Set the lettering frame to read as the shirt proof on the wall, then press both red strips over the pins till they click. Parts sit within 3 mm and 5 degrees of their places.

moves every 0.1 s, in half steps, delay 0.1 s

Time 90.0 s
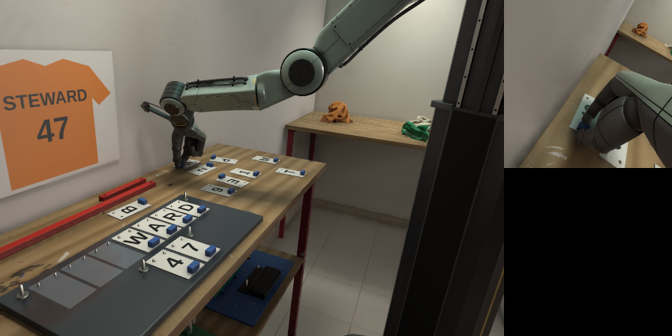C519 R449589518481598508538500592002t520540649i522570650m508552590r487548579e531511458

Rt500505498i500496498m500500499
Rt501512497i501493497m500500497r500500497
R499500498t501517496i501490496m500499496
R500496500m500500496r500500496
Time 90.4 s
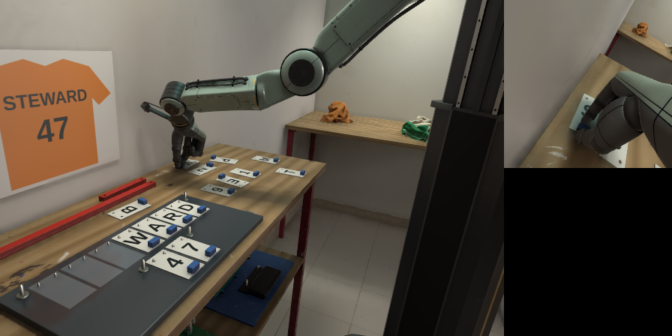C519 R449589518481598508538500592001t520540648i522567650m508552589r487548579e531511458

R500490500t502513496i502489496m500500496r500500497
R500478500i502488495m500500496r500500497
R499468498t502507498i502491497m500500496r500500497
R499462487500496500500t501504499i501495499m500500496r500501497
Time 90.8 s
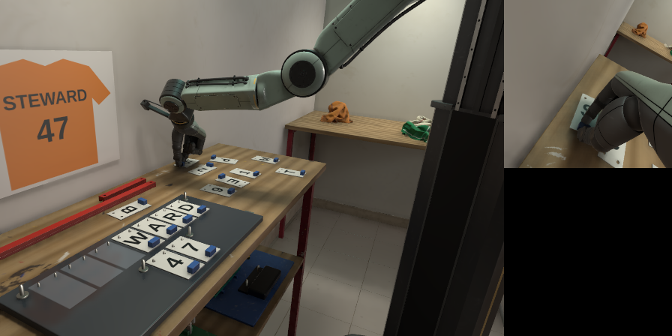C519 R449587517481598508538500592000t519543648i522568650m508552583r487549574e532512457

R500458469500492500500m500500496r500501497
R499460440500484500500t501505499i501494498m500501497
R497468413500476500500t501507498i501492497r500501498
R495482391500470500500t501508498i501491497m500501498r500501498
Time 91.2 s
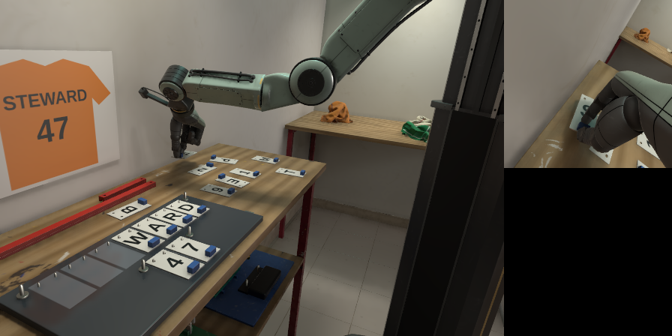C519 R449578510480598506532500595000t519542649i522569650m508553578r487550571e537517453

R494494378500466500500t502510497i501491497
R493502371499464498500t502511496i501489496r500501498
R493502371499464498500t502512496i502488496
R494502373500464500500m500501499
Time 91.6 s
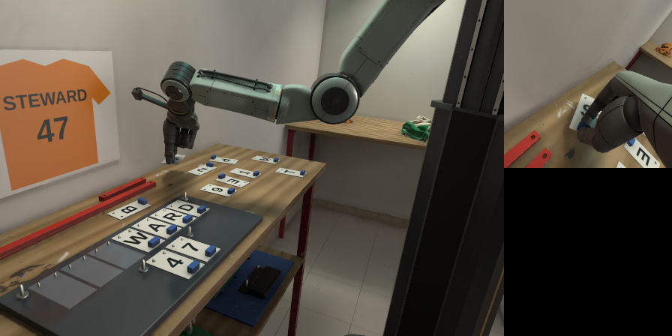C519 R448575484479598502508500600000t519542648i522568650m508554577r487551568e547524443

R494502373500462500500
R493502371498462501500
R493502371498464501500
R493500371497464499500
